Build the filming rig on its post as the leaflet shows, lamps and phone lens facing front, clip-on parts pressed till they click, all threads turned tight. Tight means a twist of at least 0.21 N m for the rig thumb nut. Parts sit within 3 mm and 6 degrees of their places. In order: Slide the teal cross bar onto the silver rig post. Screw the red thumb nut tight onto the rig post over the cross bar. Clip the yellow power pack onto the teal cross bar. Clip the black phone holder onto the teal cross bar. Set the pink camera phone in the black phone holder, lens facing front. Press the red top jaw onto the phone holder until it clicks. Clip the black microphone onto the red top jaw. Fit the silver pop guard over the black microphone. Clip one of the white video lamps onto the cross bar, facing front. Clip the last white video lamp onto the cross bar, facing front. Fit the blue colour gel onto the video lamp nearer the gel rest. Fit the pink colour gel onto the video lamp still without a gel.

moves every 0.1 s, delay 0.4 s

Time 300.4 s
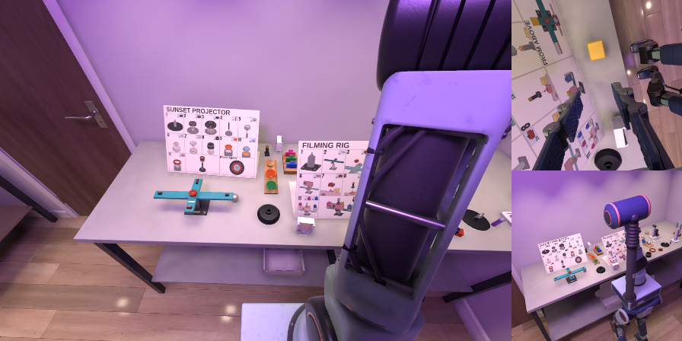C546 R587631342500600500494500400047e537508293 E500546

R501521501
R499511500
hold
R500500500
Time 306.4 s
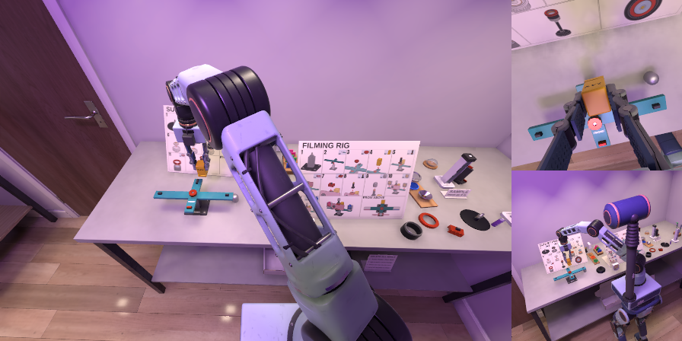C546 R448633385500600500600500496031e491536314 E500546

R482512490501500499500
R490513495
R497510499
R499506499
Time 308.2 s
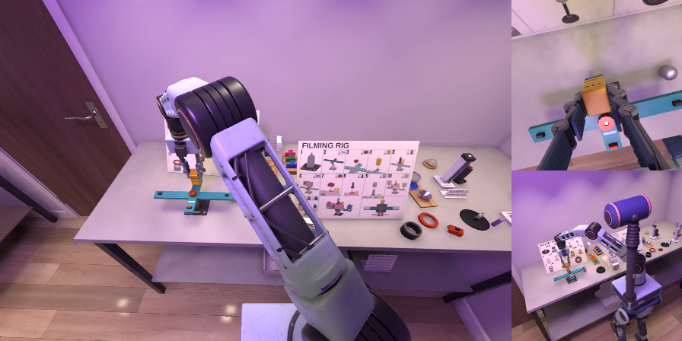C546 R441641382500600501600500497031e486539314 E500546

R499502501
hold
hold
hold
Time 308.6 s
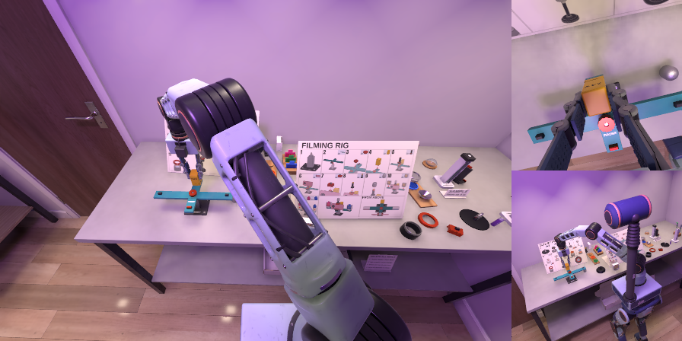C545 R441641382500600501600500497031e486540315 E500546

hold
hold
R500500500
hold
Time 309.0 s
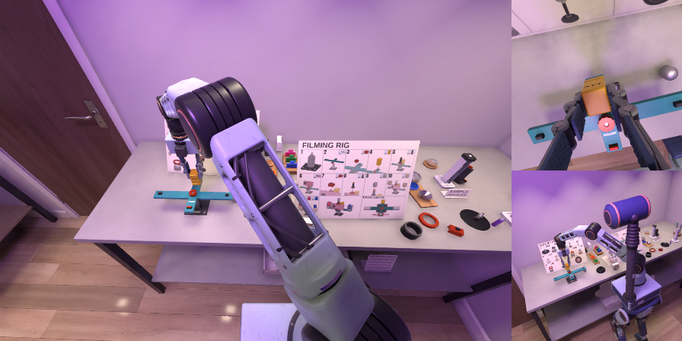C546 R441641382501600500600499497031e486539314 E500546

hold
hold
R500500500500500500515
hold
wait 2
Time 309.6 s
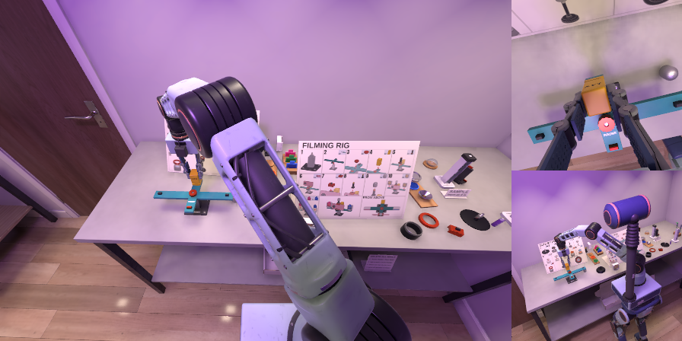C546 R441641381500600500600500497031e487539314 E500546

R500499500
R500485500
R503469498
R516469490500502500500
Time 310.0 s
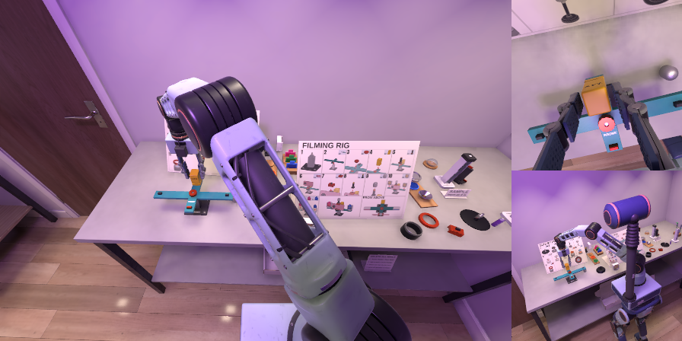C546 R441641381500600500600500497046e487539313 E500546

R532478480500504500497
R541488475500505500500
R543495473499506500500
R543499473499506500500
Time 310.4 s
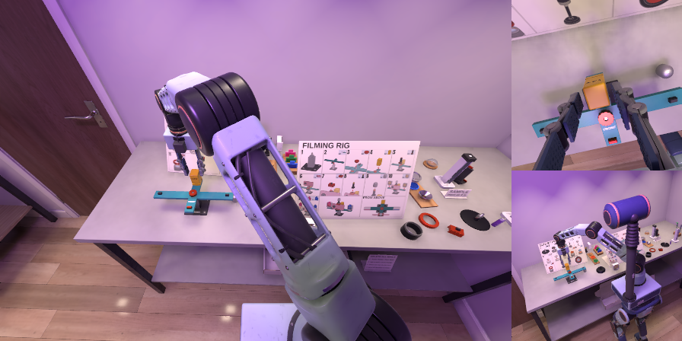C546 R442634381500600500600500497046e488536312 E500546

R541499475499505499500
R535498478499503499500
R529499482499502499500
R517499489500502499500
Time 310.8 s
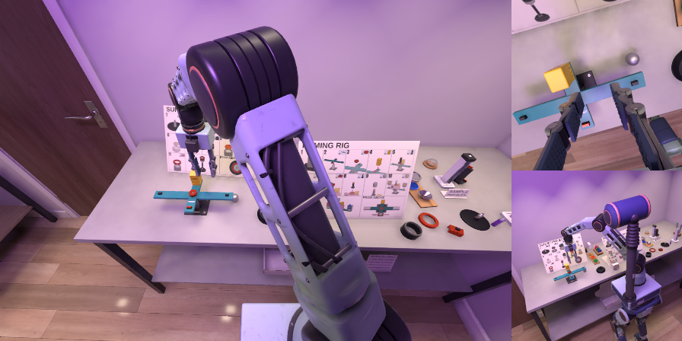C546 R460628370500600501599501489043e501519299 E500546

R506500496
hold
hold
R500500500
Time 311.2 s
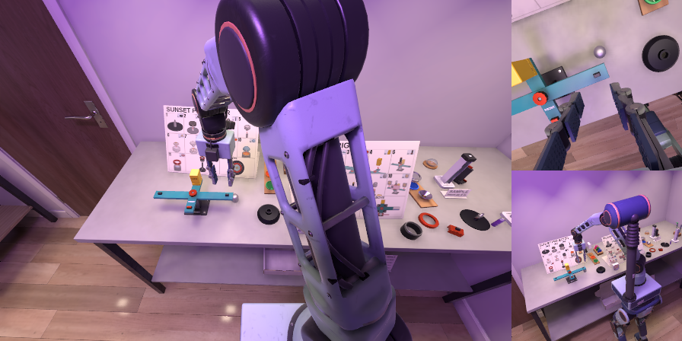C546 R473628362500600500599500484043e507513294 E500546

B500499500
B500497500
B500494500
B500491500
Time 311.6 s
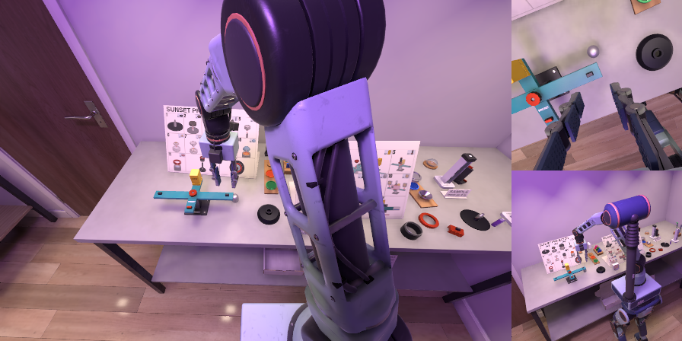C546 R475628360500600501599500483043e508512293 E500546

B499488500
B499486500
B499484500
B500482500
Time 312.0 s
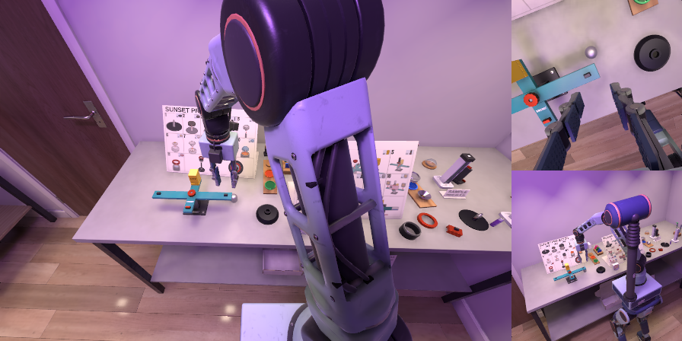C546 R475628360501600500599500483043e507512293 E500546

B500479500
B499477500
B499475500
B499473500
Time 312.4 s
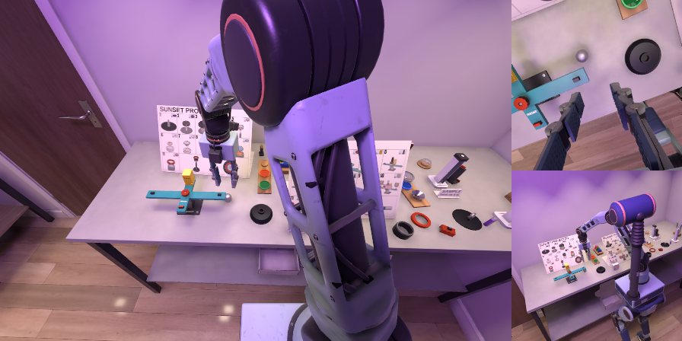C546 R475628360501600500599500483043e507512293 E500546

B499471500
B499469500
B499468500
B498466500
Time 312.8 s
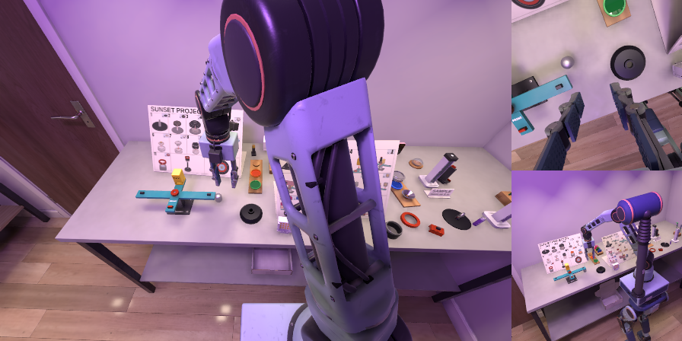C546 R475628361501600501599500483043e506512293 E500546

B498465500
B499464500
B499463499
B499462499
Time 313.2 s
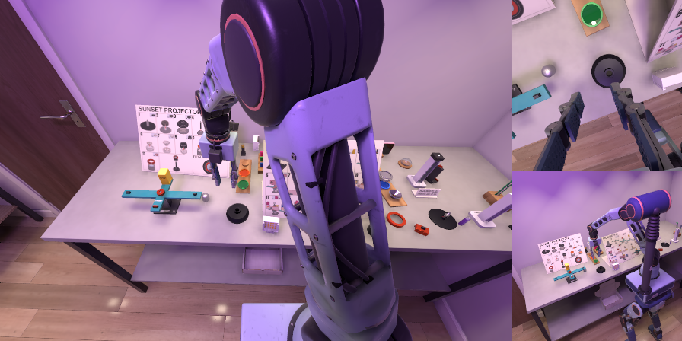C546 R475628360501600500599500483043e508512292 E500546

B498461500
B498461500
B499460500
B499460500
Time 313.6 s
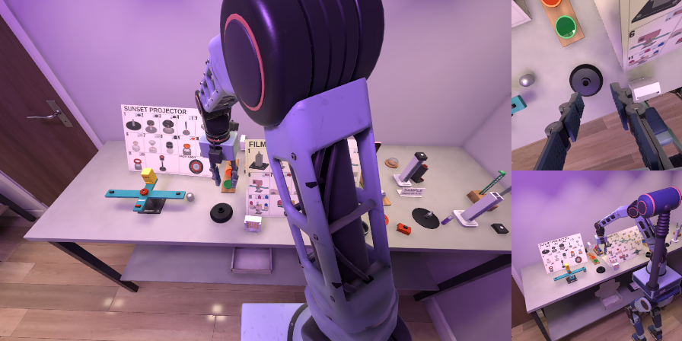C546 R475628360501600500599500483043e508512293 E500546

B499461500
B498461500
B498462500
B499462500
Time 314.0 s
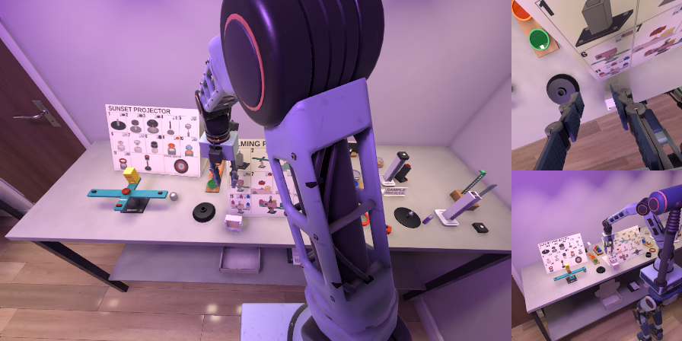C546 R475628360500600500599500483043e508512292 E500546

B499462500
B499463500
B499464500
B499466500
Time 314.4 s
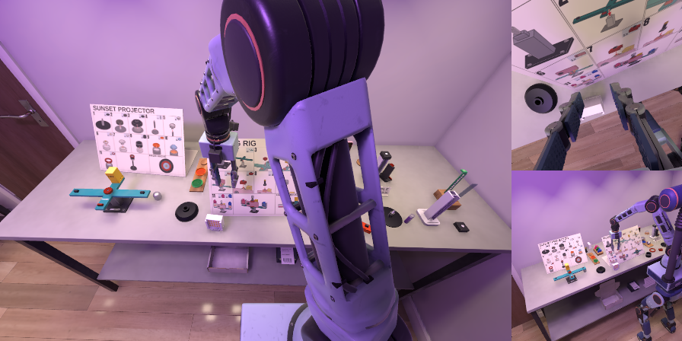C546 R475628360500600500599500483043e508512293 E500546

B498467500
B498469500
B499471500
B499472500
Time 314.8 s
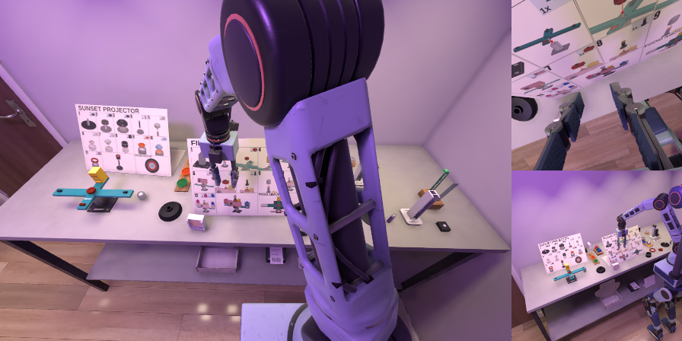C546 R475628360500600500599500483043e506512293 E500546

B499473500
B499476500
B500478500
B500481500
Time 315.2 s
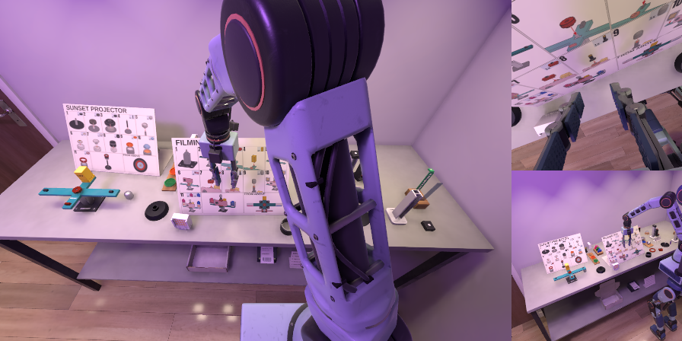C546 R475628360500600500599500483043e506512293 E500546

B499482500
B499484499
B499487499
B500490500
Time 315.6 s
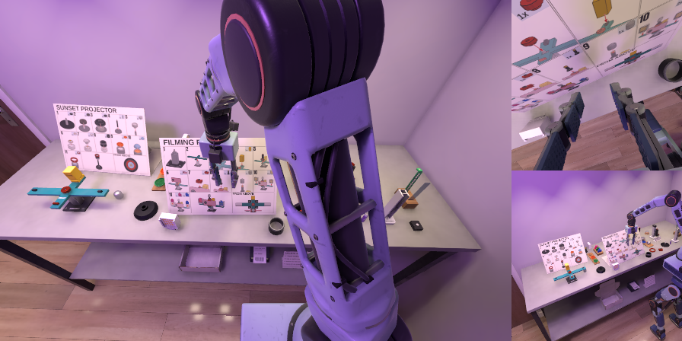C546 R475628360500600500599500483043e508512293 E500546

B500493501
B500495500
hold
hold
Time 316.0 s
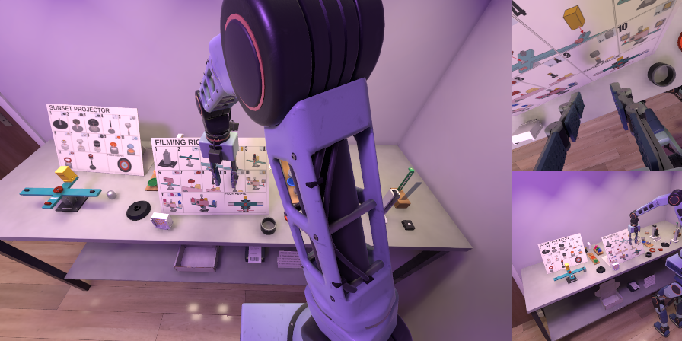C546 R475628360500600500599500483043e507512293 E500546

hold
R515490505500494500500
R531479511500487500500
R543471515500481500500
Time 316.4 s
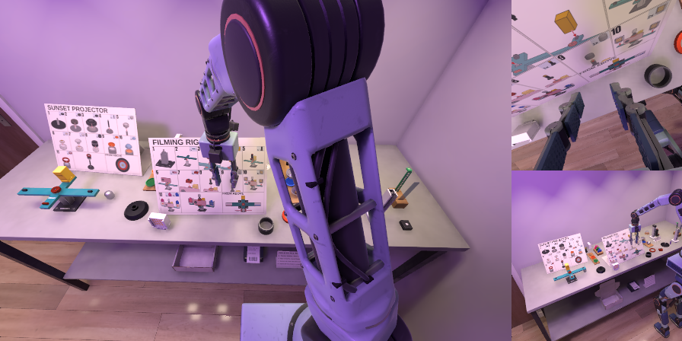C546 R475628360500600500599500483043e508512293 E500546

R547468518500477499500
R550467519500474499500
R554469520500471499500
R557481520500470499500
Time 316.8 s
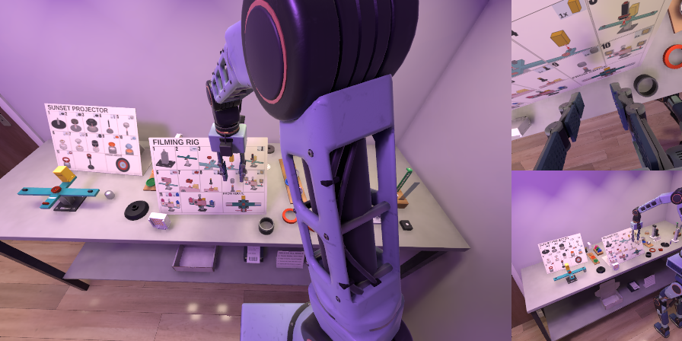C546 R483622364500600501600500496043e512511292 E500546

R559494521499469499500
R560505522499468499500
R561510523500467499500
R560512523501467499500
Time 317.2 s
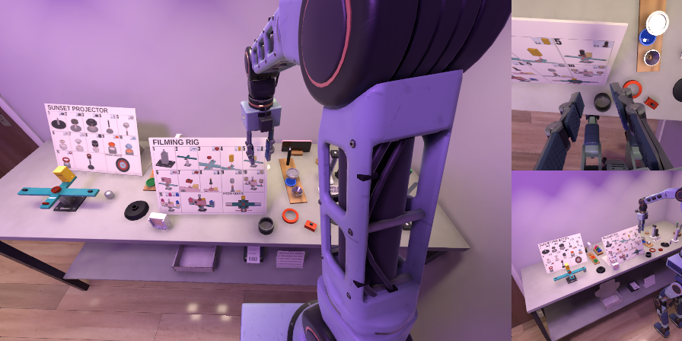C546 R506608372500600501593500537043e522508291 E500546

R560512522501466499500
R561513522500466499500
R560512522500468499500
R560512522501469499500
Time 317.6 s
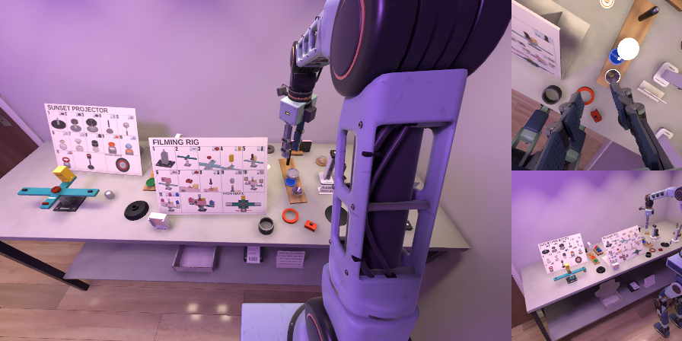C546 R532610382500600500565500576043e530511298 E500546

R561512522501470499500
R558512521500472499500
R553512519500475500500
R545511516501480500500e523525517
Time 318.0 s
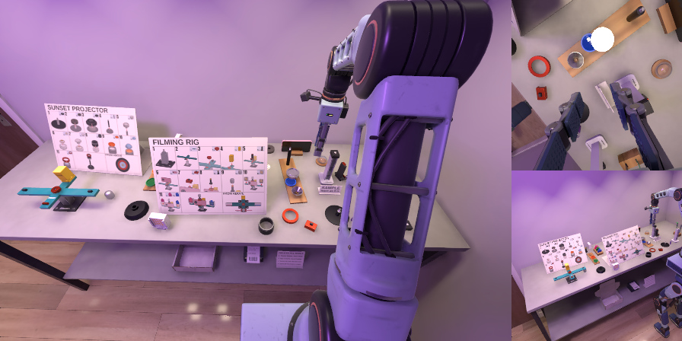C546 R559616392500600500521500598043e541517309 E500546

R540510514501484499500
R532509512501487499500
R524509509501491499500
R513506505501495499500
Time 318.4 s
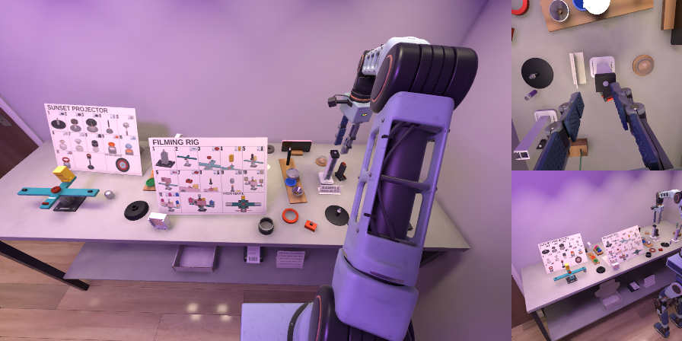C546 R583621401499600499481501598043e555529319 E500546

R503502502
hold
hold
R496518501500501500500
